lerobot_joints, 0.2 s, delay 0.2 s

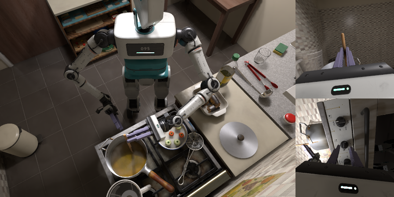R joints 31 51 -105 89 -97 -64 -101, 436 -185 795, 87 49 0, -15 26 -96, 40. L joints 62 27 -71 81 1 20 -114, 613 -84 1130, 38 -91 16, -92 -39 0, 11. Torso joints 400. Base. Camera 864 13 1978, -48 0 -88, 1 100 -1
{"right_j1.pos": 31.2, "right_j2.pos": 51.5, "right_j3.pos": -105.1, "right_j4.pos": 88.9, "right_j5.pos": -97.3, "right_j6.pos": -63.9, "right_j7.pos": -101.0, "right_grip.pos": 31, "left_j1.pos": 61.8, "left_j2.pos": 27.2, "left_j3.pos": -71.2, "left_j4.pos": 80.7, "left_j5.pos": 0.5, "left_j6.pos": 19.7, "left_j7.pos": -114.2, "left_grip.pos": 9, "t1.pos": 399.6, "forward.pos": 0.0, "left.pos": 0.0, "turn_left.pos": 0.0}

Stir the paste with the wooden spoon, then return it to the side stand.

{"right_j1.pos": 31.2, "right_j2.pos": 51.5, "right_j3.pos": -105.1, "right_j4.pos": 88.9, "right_j5.pos": -97.3, "right_j6.pos": -63.9, "right_j7.pos": -101.0, "right_grip.pos": 31, "left_j1.pos": 65.3, "left_j2.pos": 15.1, "left_j3.pos": -72.4, "left_j4.pos": 65.3, "left_j5.pos": -1.2, "left_j6.pos": 24.3, "left_j7.pos": -113.0, "left_grip.pos": 0, "t1.pos": 399.7, "forward.pos": 0.0, "left.pos": 0.0, "turn_left.pos": 0.0}
